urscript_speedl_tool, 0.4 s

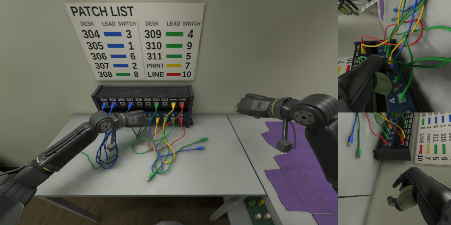R 309 345 388, 33 71 63, -89 0 46, 15, tips 15 26 124, 15 68 125, 6 43 75, -10 40 66, -21 39 60. L -141 468 458, -1 66 75, -100 1 -2, 3, tips 15 -33 124, 16 -58 126, 7 -44 67, -10 -42 59, -22 -41 54. Base. Head 0 42. Camera 1351, 0 66 75, 100 0 0

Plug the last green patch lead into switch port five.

speedl(in_tool([0.000, 0.000, 0.000, 0.00, 0.00, 0.00]), a=5) # right
rq_move(214) # right
set_thumb([0.000, 0.000, 0.000]) # right
set_index([0.000, 0.000, 0.000]) # right
set_middle([0.000, 0.000, 0.000]) # right
set_ring([0.000, 0.000, 0.000]) # right
set_little([0.000, 0.000, 0.000]) # right
speedl(in_tool([-0.003, 0.002, 0.003, -0.01, 0.01, -0.01]), a=5) # left
rq_move(255) # left
set_thumb([0.003, -0.018, -0.006]) # left
set_index([0.004, 0.019, -0.007]) # left
set_middle([0.000, 0.000, -0.003]) # left
set_ring([0.000, 0.000, -0.003]) # left
set_little([-0.001, 0.000, -0.003]) # left
set_base([0.000, 0.000, 0.000])
set_head([0.00, 0.00])
